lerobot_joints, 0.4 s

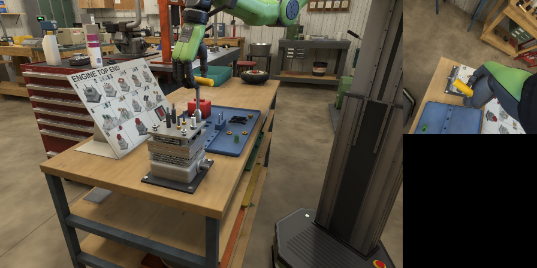R joints 48 0 58 -94 -19, 634 -166 1092, -39 -20 -90, 86 27 -43, 27, tips 15 26 124, 21 67 125, 4 68 126, -13 68 122. Torso joints 924. Base. Camera 995 399 1240, -50 -76 -42, -84 55 -1
{"j1.pos": 48.4, "j2.pos": 0.0, "j3.pos": 57.9, "j4.pos": -94.2, "j5.pos": -19.5, "grip.pos": 28, "thumb_x.pos": 14.9, "thumb_y.pos": 26.0, "thumb_z.pos": 124.3, "index_x.pos": 21.2, "index_y.pos": 67.2, "index_z.pos": 125.1, "middle_x.pos": 3.7, "middle_y.pos": 67.7, "middle_z.pos": 125.6, "ring_x.pos": -12.6, "ring_y.pos": 68.2, "ring_z.pos": 122.0, "t1.pos": 923.5, "forward.pos": 0.0, "left.pos": 0.0, "turn_left.pos": 0.0}

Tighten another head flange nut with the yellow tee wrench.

{"j1.pos": 62.0, "j2.pos": 0.0, "j3.pos": 30.0, "j4.pos": -90.9, "j5.pos": -18.6, "grip.pos": 27, "thumb_x.pos": 14.7, "thumb_y.pos": 26.0, "thumb_z.pos": 124.3, "index_x.pos": 21.1, "index_y.pos": 66.6, "index_z.pos": 125.1, "middle_x.pos": 3.7, "middle_y.pos": 68.4, "middle_z.pos": 125.6, "ring_x.pos": -12.6, "ring_y.pos": 68.7, "ring_z.pos": 122.0, "t1.pos": 923.5, "forward.pos": 0.0, "left.pos": 0.0, "turn_left.pos": 0.0}
